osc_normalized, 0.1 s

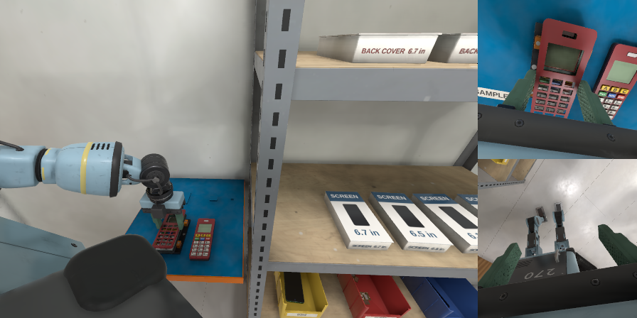R 264 -141 357, 0 0 -100, 0 -100 0, 110. L 331 483 54, 0 -1 -100, 59 -81 1, 59. Base. Head 39 32. Camera 151 57 548, 66 54 -52, 63 -78 0

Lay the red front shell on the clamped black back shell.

[0.000, 0.000, 0.000, 0.000, 0.000, 0.000, -1.00, 0.001, 0.001, -0.013, 0.000, 0.000, 0.000, 0.01, 0.000, 0.000, 0.000, 0.000, 0.000]
